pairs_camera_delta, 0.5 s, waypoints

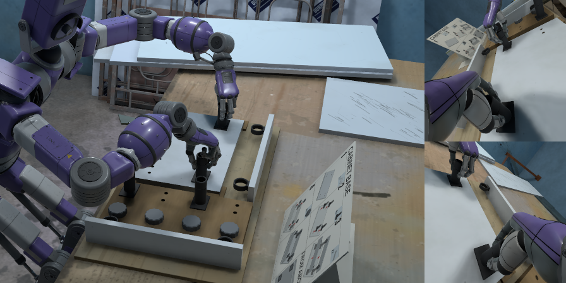R -31 61 1882, -4 83 55, 89 -22 40, 22, tips 12 26 124, 16 65 125, -1 63 124, -10 43 56. L 34 -91 2129, -3 84 55, -25 -54 81, 21, tips 16 -28 124, 23 -66 125, 2 -62 124, -10 -43 56. Base. Camera 1941, 5 -84 -55

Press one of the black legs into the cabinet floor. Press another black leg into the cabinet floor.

R: position x=+2 y=+15 z=+7 rotation rx=-0.3 ry=+0.4 rz=+0.4 grip=-18 thumb thumb_x=+9 thumb_y=+46 thumb_z=-24 index index_x=+5 index_y=-25 index_z=-9 middle middle_x=+6 middle_y=-21 middle_z=-10 ring ring_x=+0 ring_y=+0 ring_z=+1 | L: position x=+0 y=-4 z=-4 rotation rx=+0.1 ry=-0.2 rz=+0.5 grip=-15 thumb thumb_x=+5 thumb_y=-44 thumb_z=-23 index index_x=-3 index_y=+23 index_z=-9 middle middle_x=+4 middle_y=+22 middle_z=-12 ring ring_x=+0 ring_y=+0 ring_z=+1 | base forward=+0 left=+0 turn_left=+0.0
